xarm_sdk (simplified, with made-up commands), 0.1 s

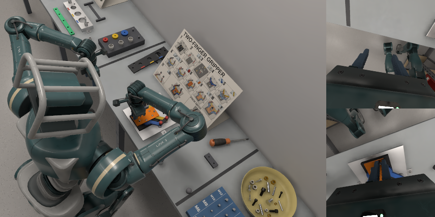R 354 -30 849, 0 0 -100, 36 93 0, 8. L 325 226 906, 0 0 -100, -26 -97 0, 65. Base. Camera -166 -463 1995, 47 27 -84, 65 -75 13
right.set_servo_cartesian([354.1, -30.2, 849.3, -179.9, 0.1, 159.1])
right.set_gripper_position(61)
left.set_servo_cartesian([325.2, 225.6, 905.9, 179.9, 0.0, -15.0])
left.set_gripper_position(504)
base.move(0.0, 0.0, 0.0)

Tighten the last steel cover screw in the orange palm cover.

right.set_servo_cartesian([353.4, -30.8, 849.3, -179.9, 0.1, 130.1])
right.set_gripper_position(41)
left.set_servo_cartesian([325.4, 225.4, 906.2, 179.9, 0.0, -15.0])
base.move(0.0, 0.1, 0.0)
